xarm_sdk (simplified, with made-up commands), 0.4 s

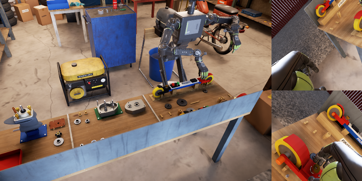R 529 -131 105, 0 0 -100, 98 21 0, 33, tips 14 23 124, 21 71 125, 4 71 125, -13 70 122, -28 73 109. L 400 286 224, 0 -1 -100, -96 27 0, 23, tips 15 -21 125, 15 -73 126, 6 -43 74, -10 -40 66, -21 -39 59. Base. Camera 1605 -1224 1089, -71 30 -64, 37 93 1
right.set_servo_cartesian([529.4, -130.5, 104.7, 179.8, -0.1, 102.2])
right.set_gripper_position(293)
right.move_thumb(14.1, 22.8, 124.4)
right.move_index(20.8, 71.2, 125.4)
right.move_middle(4.2, 70.7, 125.3)
right.move_ring(-12.8, 70.5, 121.6)
right.move_little(-27.5, 72.6, 108.8)
left.set_servo_cartesian([400.4, 286.5, 224.0, -179.8, -0.6, -105.4])
left.set_gripper_position(200)
left.move_thumb(15.0, -20.7, 124.6)
left.move_index(15.5, -73.1, 125.7)
left.move_middle(6.4, -43.5, 74.1)
left.move_ring(-10.0, -39.7, 65.6)
left.move_little(-21.2, -38.9, 59.3)
base.move(0.0, 0.0, 0.0)

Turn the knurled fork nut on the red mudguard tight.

right.set_servo_cartesian([518.4, -130.6, 141.8, 179.8, -0.1, 102.2])
right.set_gripper_position(358)
right.move_thumb(15.3, 19.0, 124.4)
right.move_index(20.9, 74.8, 125.2)
right.move_middle(4.2, 74.5, 125.3)
right.move_ring(-12.8, 74.5, 121.6)
right.move_little(-27.5, 76.6, 108.8)
left.set_servo_cartesian([400.5, 286.6, 223.9, -179.7, -0.6, -105.5])
left.set_gripper_position(198)
left.move_thumb(15.1, -20.9, 124.6)
left.move_index(14.9, -73.0, 125.7)
left.move_middle(6.4, -43.5, 74.2)
left.move_ring(-10.0, -39.8, 65.8)
left.move_little(-20.9, -39.0, 58.9)
base.move(0.1, 0.1, 0.0)
